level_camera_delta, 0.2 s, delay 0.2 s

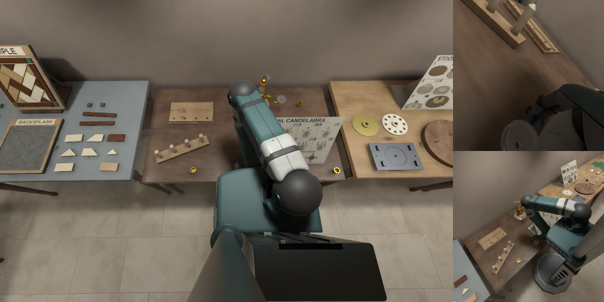R 74 970 286, 0 100 0, -35 0 94, 53, tips 15 11 125, 24 79 125, 7 79 126. Base. Head 0 69. Camera 988, 0 93 36, 100 0 0

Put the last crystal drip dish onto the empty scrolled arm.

R500496500500500500483t501511499i499495499m500495498 B500500500 E500499
